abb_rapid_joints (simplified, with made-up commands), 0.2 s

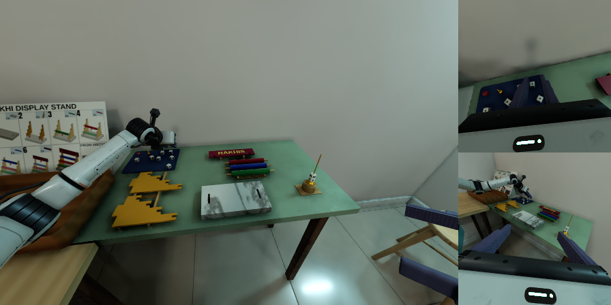R joints -10 43 44 136 -70 79 -26, 359 -233 184, 51 80 -33, 84 -55 -4, 128. L joints 55 48 -39 80 -145 64 36, 708 446 60, 74 20 -65, 27 -96 0, 30. Torso joints 222. Base. Head 14 33. Camera 156 22 431, 81 20 -54, 24 -97 0
T_ROB_R: MoveAbsJ [-10.3,42.6,44.0,136.0,-69.7,79.3,-26.1], v10, fine, tool0;
T_ROB_R: g_MoveTo 128.0;
T_ROB_L: MoveAbsJ [54.5,48.1,-39.5,79.7,-144.9,64.1,35.5], v10, fine, tool0;
T_ROB_L: g_MoveTo 30.3;
Set_torso [221.6];
Set_base [0.0,0.0,0.0];
Set_head [14.0,32.9];

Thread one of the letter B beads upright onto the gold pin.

T_ROB_L: MoveAbsJ [54.5,48.2,-39.5,79.0,-145.7,63.9,36.0], v50, fine, tool0;
Set_head [13.9,32.9];
